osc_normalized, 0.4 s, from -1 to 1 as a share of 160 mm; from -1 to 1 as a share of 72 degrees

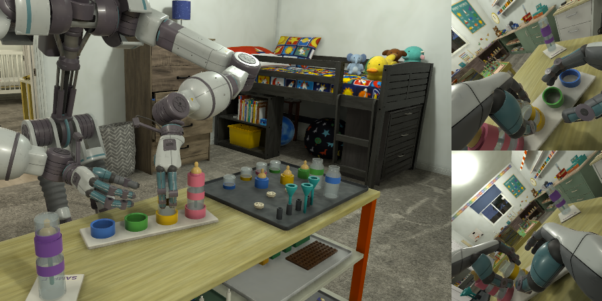R 556 -131 99, 64 73 -25, 75 -66 0, 73, tips 21 11 154, 30 104 155, 6 105 154. L 620 -60 81, 0 0 -100, -82 57 0, 44, tips 22 -24 153, 30 -88 155, 5 -89 154. Base. Camera 1442 -705 509, -66 70 -27, 72 69 4

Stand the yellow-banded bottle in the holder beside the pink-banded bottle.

[0.000, 0.000, 0.000, 0.000, 0.000, 0.000, -0.23, 0.000, 0.000, 0.000, 0.000, 0.000, 0.000, 0.000, 0.000, 0.000, -0.002, 0.002, 0.254, 0.004, 0.005, 0.004, -0.03, -0.006, 0.063, 0.001, 0.000, -0.073, 0.001, -0.001, -0.066, 0.000, 0.000, 0.000, 0.000]
